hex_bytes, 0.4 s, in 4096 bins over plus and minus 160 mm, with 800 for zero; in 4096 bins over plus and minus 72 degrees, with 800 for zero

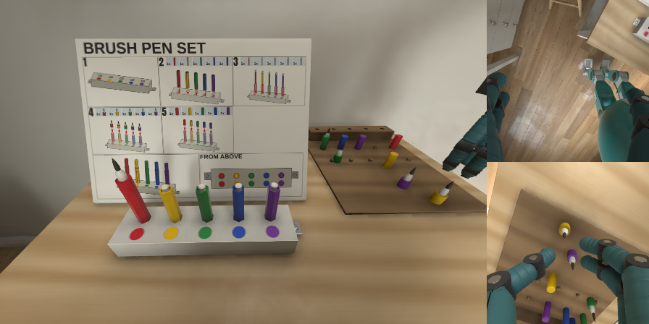R 372 177 238, -1 100 1, -86 0 -52, 26, tips 0 -22 145, 12 21 146, -12 22 147. L -410 -141 -46, 1 100 0, 91 -1 41, 126, tips 0 75 145, 12 -74 147, -12 -74 147. Base. Head -24 37. Camera 277, 0 60 80, 100 0 0

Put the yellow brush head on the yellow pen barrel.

8477B28C08038027D9CB2800800800800800800800800800800800800800800800000800800800800800800800800800800800800800800
